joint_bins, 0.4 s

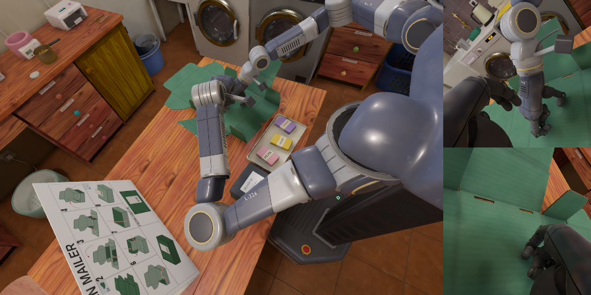R joints 23 73 -108 72 84 -31 -10, 535 -1 820, 0 0 -100, 51 86 0, 30, tips 15 16 107, 16 78 108, 6 44 74, -10 40 66, -22 39 60. L joints 54 64 -81 104 77 -56 -23, 488 88 985, 18 -13 -97, -43 88 -20, 75, tips 15 -1 125, 24 -90 125, 6 -93 126, -10 -40 66, -21 -39 60. Torso joints 600. Base. Camera 121 453 1550, 39 -31 -87, -75 -65 -10

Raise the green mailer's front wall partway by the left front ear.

128 128 128 128 128 128 128 93 128 128 128 128 128 128 128 128 128 128 128 128 128 128 128 149 117 106 154 102 138 104 113 128 119 128 128 139 128 128 140 128 128 128 128 128 128 128 128 128 128 128
